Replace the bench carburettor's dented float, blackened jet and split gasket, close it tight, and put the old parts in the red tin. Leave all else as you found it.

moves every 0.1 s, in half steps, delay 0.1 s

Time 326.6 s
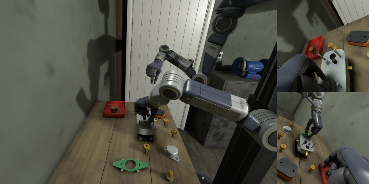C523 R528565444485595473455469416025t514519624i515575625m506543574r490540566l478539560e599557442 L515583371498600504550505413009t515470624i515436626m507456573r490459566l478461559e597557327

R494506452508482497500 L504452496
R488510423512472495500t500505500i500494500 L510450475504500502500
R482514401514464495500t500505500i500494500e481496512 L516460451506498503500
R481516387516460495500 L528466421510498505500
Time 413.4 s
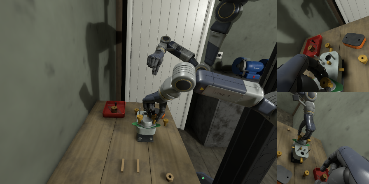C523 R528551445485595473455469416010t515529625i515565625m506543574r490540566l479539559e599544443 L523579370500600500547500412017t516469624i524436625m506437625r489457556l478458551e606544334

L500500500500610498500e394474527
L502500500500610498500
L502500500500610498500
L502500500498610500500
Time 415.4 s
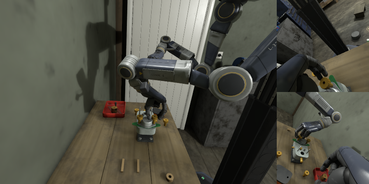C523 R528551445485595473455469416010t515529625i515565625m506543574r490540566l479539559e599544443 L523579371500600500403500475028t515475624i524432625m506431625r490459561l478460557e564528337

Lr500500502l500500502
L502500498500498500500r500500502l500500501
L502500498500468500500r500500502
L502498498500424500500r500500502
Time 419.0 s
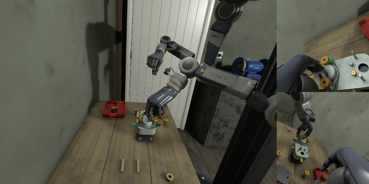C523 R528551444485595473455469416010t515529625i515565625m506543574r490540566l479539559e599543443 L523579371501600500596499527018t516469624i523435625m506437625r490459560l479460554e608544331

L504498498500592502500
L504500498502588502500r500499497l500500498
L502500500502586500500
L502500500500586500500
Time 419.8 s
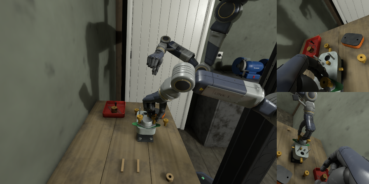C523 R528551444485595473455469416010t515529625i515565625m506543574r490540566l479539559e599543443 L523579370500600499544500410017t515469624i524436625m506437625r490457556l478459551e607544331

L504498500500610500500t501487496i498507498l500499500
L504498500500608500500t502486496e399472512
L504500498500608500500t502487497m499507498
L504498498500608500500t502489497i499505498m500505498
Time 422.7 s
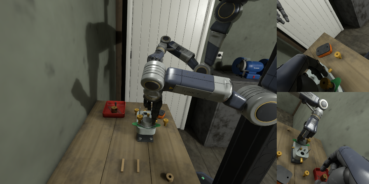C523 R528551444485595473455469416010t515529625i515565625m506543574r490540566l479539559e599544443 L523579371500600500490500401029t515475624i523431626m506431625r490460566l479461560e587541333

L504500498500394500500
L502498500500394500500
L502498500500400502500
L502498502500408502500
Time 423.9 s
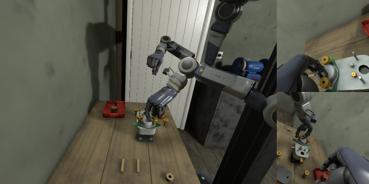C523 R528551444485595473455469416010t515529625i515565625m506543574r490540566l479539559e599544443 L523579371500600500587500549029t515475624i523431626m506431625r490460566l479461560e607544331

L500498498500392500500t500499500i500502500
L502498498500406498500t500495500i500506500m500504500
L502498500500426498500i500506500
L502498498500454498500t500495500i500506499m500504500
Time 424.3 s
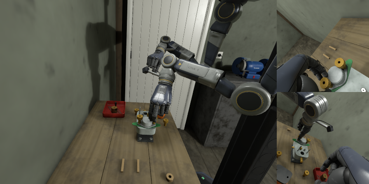C523 R528551445485595473455469416010t515529625i515565625m506543574r490540566l479539559e599544443 L523579371499600500531500595024t515473624i523435626m506433625r490460566l479461560e591540344

L504500498500478498500t500496500i500502499m500505500
L504500498500508500500t500501500
L504500498500536500500t501494498i499505499m500502499r500500499l500500499
L504500498502564500500t501487496i499509498m500504498r500500497l500500498
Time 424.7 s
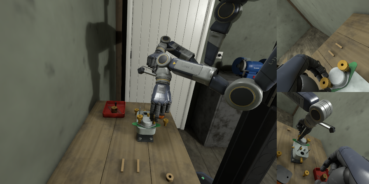C523 R528551445485595473455469416010t515529625i515565625m506543574r490540566l479539559e599544443 L523579371500600499524501597020t515471625i524436625m506436626r490460566l479461560e587539347

L502500498502590500500t501482494i499511497m500505497l501500497
L502500498500604500500t500489497i499508498m500503499r500500497
L504498498500608500500t500487496m500504498r500500497l501499497
L504498498500606500500t501486496i498509497r500500497
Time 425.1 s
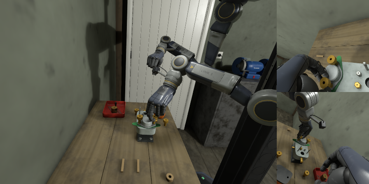C523 R528551445485595473455469416010t515529625i515565625m506543574r490540566l479539559e599544443 L523579371501600500580499560018t515469624i524437626m506437625r490460563l479461557e599543336

L502500498500602502500t501484495m500506497r500500497l500500498
L502500498502596502500i498511497r500500497l500500498
L504498498502590502500i498510497l500500498
L502498498500588500500m500505498r500499497l500499498
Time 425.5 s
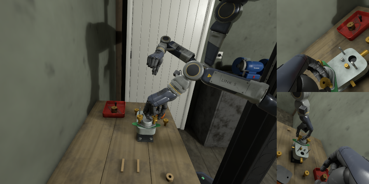C523 R528551444485595473455469416010t515529625i515565625m506543574r490540566l479539559e599544443 L523579371500600500599500490017t515469624i524437626m506437624r491460559l479461554e614544328

L502500498500586500500
L502498498502586500500
L502500498500590500500m500506498r499499499l500499499
L502500500500600500500t501487496m500505498
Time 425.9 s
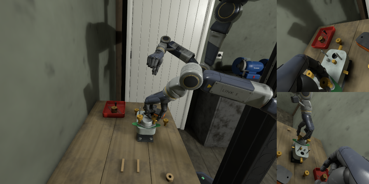C523 R528551445485595473455469416010t515529625i515565625m506543574r490540566l479539559e599544443 L523579371500600500573500432017t515469624i524437626m506436624r491459557l479460552e614544329

L502498500500606500500t501485496m500506498r499499499
L500498500500608500500t501487496m500505498r500499499l500499499
L500498500500610500500t502485495m500506498
L502498500500610500500t502486495i499509497m500504498r500498499
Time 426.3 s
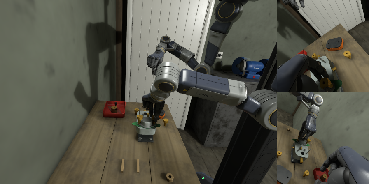C523 R528551444485595473455469416010t515529625i515565625m506543574r490540566l479539559e599544443 L523579371500600500502500400018t515470624i524437626m506437624r490458556l478458551e596543332

L502498500500608500500t502484495m500505498
L502498500500608500500
L502498500500608500500i498509497
L502498500500606500500t501485496m500504499
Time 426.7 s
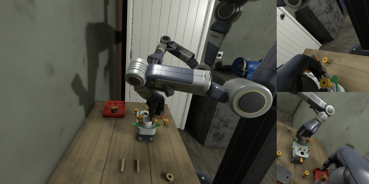C523 R528551444485595473455469416010t515529625i515565625m506543574r490540566l479539559e599544443 L523579371500600500428500430017t515470624i525438625m506437624r490457556l478458551e575535333

L502498500500586500500t501492498i499505499m500502499
L502498500500546500500t500499500i500501500m500501500
L502498498502516500500t500501500i500499500m500499500
Lt499503500i500498500m500497500
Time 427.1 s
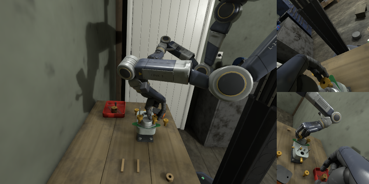C523 R528551445485595473455469416010t515529625i515565625m506543574r490540566l479539559e599544443 L523579371500600500403500474019t516471624i525437626m506437625r490457556l478458551e563527336

Lt499503500i500497500m500496500
hold
L502500500i500496500r500501502l500501501
Lt500501500r500504504l501503503
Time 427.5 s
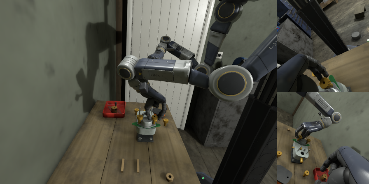C523 R528551444485595473455469416010t515529625i515565625m506543574r490540566l479539559e599544443 L522579371500600500403500475026t515474624i525434626m506433625r490457556l478458551e563527336

L504500500500480502500t500501500m500499500r500501505l500501504
L504498498500436502500r500501503l500501503
L504498498500404500500t500501500i499500499r500500506l500501506e559542489
L504500496500394500500
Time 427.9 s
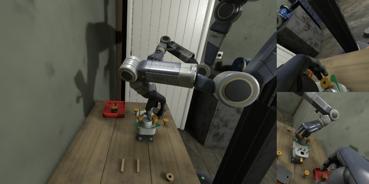C523 R528551445485595473455469416010t515529625i515565625m506543574r490540566l479539559e599544443 L523579371500600500416500446028t515474624i524431626m506432625r490459560l478460555e567530334

L504500496500394500500r500501505
L502498498500392500500r500500502
L502498500500392500500
L504500500500394500500
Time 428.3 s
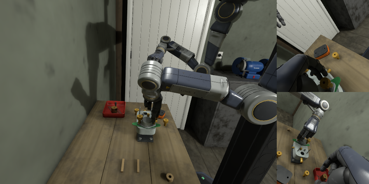C523 R528551444485595473455469416010t515529625i515565625m506543574r490540566l479539559e599544443 L523579370500600500482500402029t515475624i524431625m506432625r490460566l478461559e585540333

L504500500500394500500
L504500500500392500500
L504498500500396500500
L502498502500406502500
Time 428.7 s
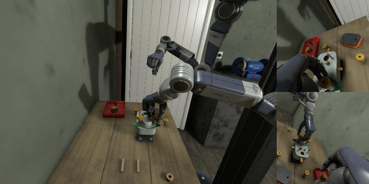C523 R528551444485595473455469416010t515529625i515565625m506543574r490540566l479539559e599544443 L523580370501600500559499419029t515475624i524431625m506432625r490460566l478461559e606544331

L502500502500412502500
L502500502500414500500
L502498502500414500500
L502498502500412500500
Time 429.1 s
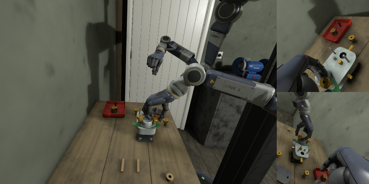C523 R528551444485595473455469416010t515529625i515565625m506543574r490540566l479539559e599544443 L523579371501600500596499472029t515475624i524431625m506432625r490460566l478461559e616544328

L500500500500406502500
L500500500500400500500
L500498500500396500500
L500498498500394500500
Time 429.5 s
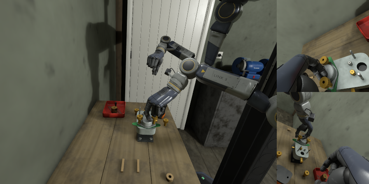C523 R528551444485595473455469416010t515529625i515565625m506543574r490540566l479539559e599544443 L523579371500600501591499542029t515475624i524431625m506432625r490460566l478461559e608544330

L500500498500392500500
L500498500500398498500t500495500i500503500m501504500
L502498500500418498500
L504498498500442498500i500503500
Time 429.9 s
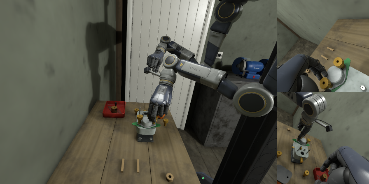C523 R528551445485595473455469416010t515529625i515565625m506543574r490540566l479539559e599544443 L523579371499600500536500593025t515473624i524432625m506433625r490460566l478461559e592541342

L504500498500468498500t500496500i500503500m500499500
L502500498500494500500t500501500i500503500
L502500498500524500500i500504500
L504500498500554500500t501495499i500501500m500503500
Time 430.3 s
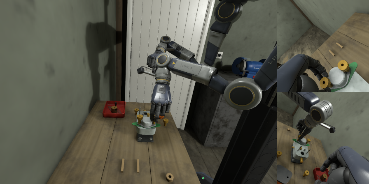C523 R528551445485595473455469416010t515529625i515565625m506543574r490540566l479539559e599544443 L523579371500600500520500598022t515471625i524435625m507433625r490460566l478461559e587538348

L504500498502582500500t501490498i499503499m500505499r500500497l501499498
L504500498502600500500t501488497m499506499l501499497
L504498496500606500500t500488496i499505498m499505498r500500497
L504498496500606502500t499487496i499506498m500506498r500500497l501500498
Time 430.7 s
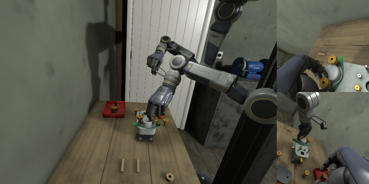C523 R528551445485595473455469416010t515529625i515565625m506543574r490540566l479539559e599544443 L523580371501600500575499567019t517469624i523435625m506435625r490460563l479460557e597543337

L502498498500604502500t499486496i499508498r500500497l500500498
L502498498500600502500t498486495m500507497l500500498
L500498498500594502500r500500497l500500498
L500498498502588502500l500499498
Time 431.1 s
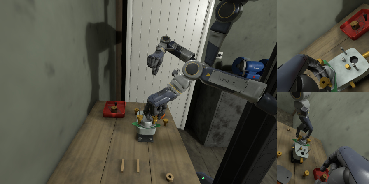C523 R528551444485595473455469416010t515529625i515565625m506543574r490540566l479539559e599544443 L523580371501600500600499496018t516468624i523435625m506435625r490460560l479460555e613544328

L500498498502586502500r500499497l500499498
L500498498500586502500
L500498498500588500500
L500498498500596500500r499499499l500499499
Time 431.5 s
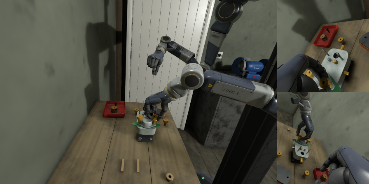C523 R528551444485595473455469416010t515529625i515565625m506543574r490540566l479539559e599544443 L523580371500600500577500437018t516469624i523436625m506436625r490459557l478459552e615544329

L500498498500606500500
L500498500500610500500
L500498500500610500500t498485496r500499499l500500499
L502498500500608500500
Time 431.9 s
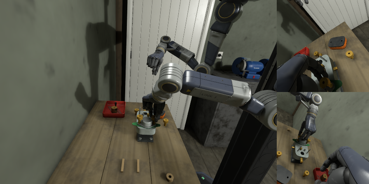C523 R528551444485595473455469416010t515529625i515565625m506543574r490540566l479539559e599544443 L523580370500600500511500401018t516469624i523436625m506436624r490458557l478458552e598543332

L502498500500608500500
L502498502500610498500
L502498502498610498500
L502498502498610500500
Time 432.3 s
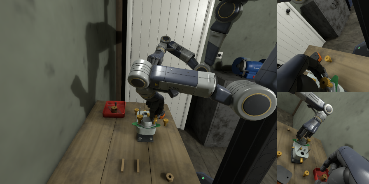C523 R528551444485595473455469416010t515529625i515565625m506543574r490540566l479539559e599544443 L523580370500600501435500424018t515469624i523436625m506436624r490457556l478458551e577536332

L502498502498602500500t498488496i500505498m500504498
L502498500498566498500t499496499i500502500m500501500
L504498500498526498500t500501500i500499500m500499500
Lt500503500i499498500m500498500
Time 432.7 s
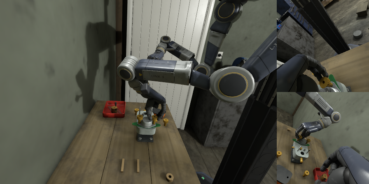C523 R528551444485595473455469416010t515529625i515565625m506543574r490540566l479539559e599544443 L522580371500600501404500473019t515469624i524435625m506435625r490457556l478458551e564528335

L504498498498502500500t500503500i499497500m500497500
Lt500503500m500497500
Lm500499500
Lt500502500m500499500r500500503l501501504
Li501499500r500501504l500501503
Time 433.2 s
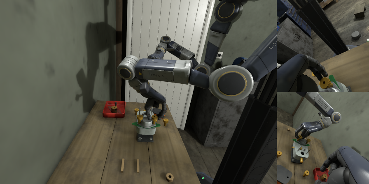C523 R528551445485595473455469416010t515529625i515565625m506543574r490540566l479539559e600544443 L522580371500600500403500475026t516473624i523432625m506433625r490457556l478458551e563527336

Lr500502507l501502506
L504498498r500501504l500501503
Lm500499501r500499503l500500503
Lr500500502l500500502
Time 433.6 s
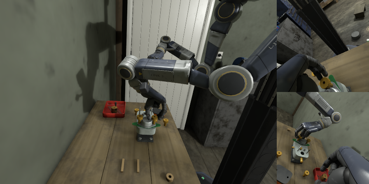C523 R528551445485595473455469416010t515529625i515565625m506543574r490540566l479539559e599544443 L523579371500600500403500475028t515474624i524432625m506432625r490459562l478461556e563527336

L502500498r500500502
hold
L502498498500476500500r500500502l501500501
L504498498500432500500r500501501l501500501e539530491
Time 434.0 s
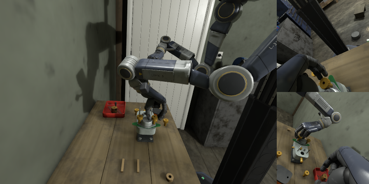C523 R528551445485595473455469416010t515529625i515565625m506543574r490540566l479539559e599544443 L523580371500600500403500475028t515474624i524431625m506431626r490459564l478461558e563527336

L504500498500402500500r500501501
L504500496500394500500t500501500
L504498498500394502500
L504498498500392502500
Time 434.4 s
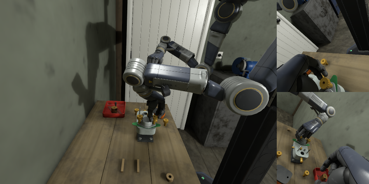C523 R528551444485595473455469416010t515529625i515565625m506543574r490540566l479539559e599544443 L523580371500600500437500422028t515475624i524431625m506431626r490460566l479461559e575535333

L502500498500392500500
L502500500500394500500
L504500500500394500500
L504498500500392500500
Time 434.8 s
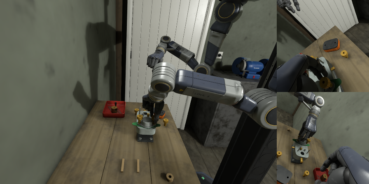C523 R528551444485595473455469416010t515529625i515565625m506543574r490540566l479539559e599544443 L523580370500600499514499401029t515475624i524431625m506431626r490460566l479461559e596543332

L504498500500398502500
L502500502500408502500
L502500502500412500500
L502500502500414500500
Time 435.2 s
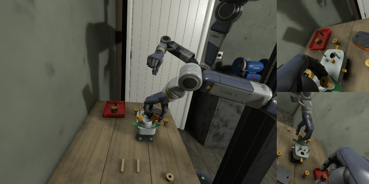C523 R528551444485595473455469416010t515529625i515565625m506543574r490540566l479539559e599544443 L523580370500600500578500438029t515475624i524431625m506431626r490460566l479461559e614544329

L502500502500414502500
L500498502500412502500
L500498500500408500500
L500500500500404500500
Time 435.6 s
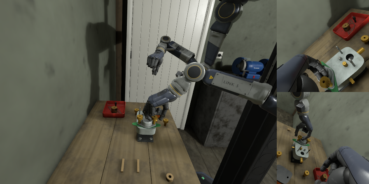C523 R528551444485595473455469416010t515529625i515565625m506543574r490540566l479539559e599544443 L523580371500600500600500498029t515475624i524431625m506431626r490460566l479461559e615544328

L500500500500398500500
L500498498500394500500
L500498498500392500500
L502498498500398498500t500495500i500505500m500506500
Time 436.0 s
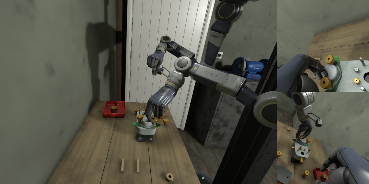C523 R528551444485595473455469416010t515529625i515565625m506543574r490540566l479539559e599544443 L523580371500600500574500567029t515475624i524431625m506431626r490460566l479461559e600543335

L504498500500416498500
L504498500500442498500t500495500i500505500m500506500
L502500498500470500500t500496500i500505500m500504500
L502500498500496500500t500498500i499502500m500502499
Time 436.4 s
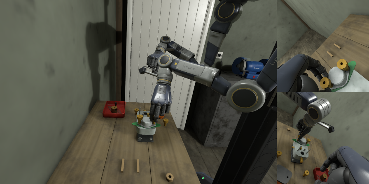C523 R528551445485595473455469416010t515529625i515565625m506543574r490540566l479539559e599544443 L523579371500600500521500598021t515471624i524435626m506436626r490460566l479461559e587539347

L504500498500524500500t501489497i499505498m500506497r500500498l500500499
L504500498502552500500t502481493i498508496m500510495r500500497l500500497
L502500498502578498500t502478492i498511496m500511495
L502500498500596500500r500500497
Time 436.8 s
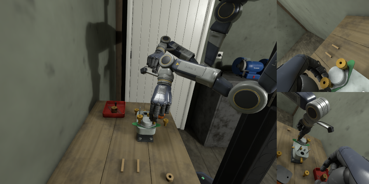C523 R528551445485595473455469416010t515529625i515565625m506543574r490540566l479539559e599544443 L523580371500600500536500593018t516470624i524436625m506438625r490460564l479461558e590540344

L502498498500602502500t501483495i499510498m500509497r500500497l501499498
L504498498500604500500t500485495i499509498m500508497l501499498
L504500498500602500500t500483494i499510497m500509496r500500497l501499498
L502500498500598502500t500480493i498511496m499511495l500500498
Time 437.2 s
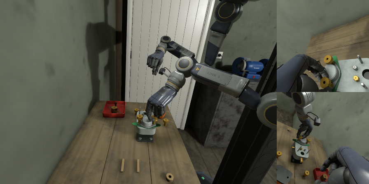C523 R528551444485595473455469416010t515529625i515565625m506543574r490540566l479539559e599544443 L523580371501600500590499544017t516469624i524436626m506438625r490460561l479460555e606544331

L504500500500592502500t501479493i498512496r500499497l500500498
L504500500500588500500l500500498
L504500498500588500500r500499498l500499498
L504500498502588500500
